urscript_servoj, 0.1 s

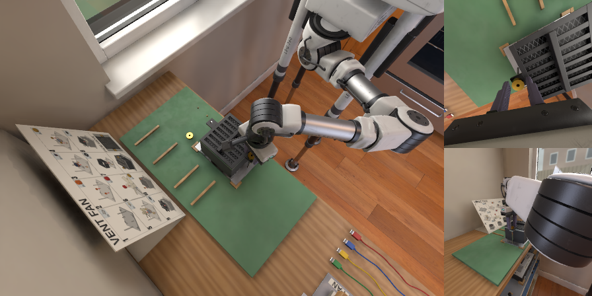R joints -72 100 73 118 73 100 143, 636 83 953, 0 0 -100, -20 -98 0, 33. Torso joints 552. Base. Camera 896 201 1625, -29 -27 -92, -71 70 2
servoj([-1.2632, 1.7386, 1.2728, 2.0634, 1.2748, 1.7488, 2.4942])
rq_move(179)
set_torso([0.552])
set_base([0.000, 0.000, 0.0000])

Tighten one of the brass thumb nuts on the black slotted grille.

servoj([-1.2634, 1.7391, 1.2732, 2.0655, 1.2777, 1.7458, 2.4890])
rq_move(178)
set_base([0.000, 0.000, 0.0001])
